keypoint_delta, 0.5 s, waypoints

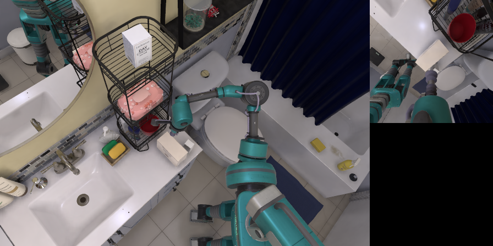R 60 1012 394, -13 99 -1, -26 -2 97, 40. Camera 1288, 10 91 40, 99 -11 0

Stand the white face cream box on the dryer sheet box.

R514367489400475519459481520
